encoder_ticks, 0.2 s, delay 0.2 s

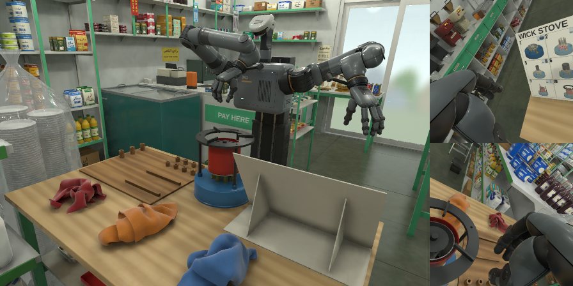R joints 121 44 -84 108 -97 101 -71, 448 12 371, 9 -10 -99, 89 -45 13, 22, tips 17 27 123, 25 66 125, 6 65 125, -14 66 121. L joints 71 139 -74 116 -91 59 -132, 399 522 332, 0 0 -100, -70 -71 0, 96, tips 17 13 122, 29 -106 123, 6 -107 125, -18 -107 121. Torso joints 682. Camera 1417 636 579, -78 -53 -33, -57 82 2
3421,2552,1087,3271,949,3195,1244,22,17,27,123,25,66,125,6,65,125,-14,66,121,2854,3625,1203,3371,1010,2722,548,96,17,13,122,29,-106,123,6,-107,125,-18,-107,121,682

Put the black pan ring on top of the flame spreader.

done
